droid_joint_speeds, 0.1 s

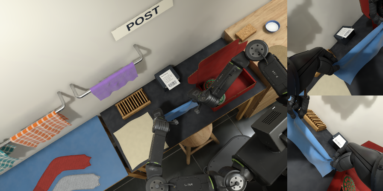R joints 110 16 -116 115 60 -70 112, 477 16 133, 0 5 -100, 100 -3 0, 0, tips 14 36 103, 18 48 105, 3 48 104, -11 43 103, -23 45 92. L joints 113 58 -123 113 -107 40 -138, 529 202 134, -2 -5 -100, -92 39 -1, 0, tips 14 -37 103, 19 -47 105, 4 -45 104, -11 -41 102, -23 -43 92. Torso joints 658. Base. Camera 138 340 1502, 38 -10 -92, -67 -72 -19

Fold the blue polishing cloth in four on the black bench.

[0.21, -0.25, -0.24, 0.28, -0.01, 0.11, 0.47, 1.00, 0.000, 0.000, 0.000, 0.000, 0.000, 0.000, 0.000, 0.000, 0.000, 0.000, 0.000, 0.000, 0.000, 0.000, 0.000, 0.07, 0.38, -0.07, 0.46, -0.28, 0.11, 0.14, 1.00, 0.000, 0.000, 0.000, 0.000, 0.000, 0.000, 0.000, 0.000, 0.000, 0.000, 0.000, 0.000, 0.000, 0.000, 0.000, 0.001, 0.000, 0.000, 0.00]
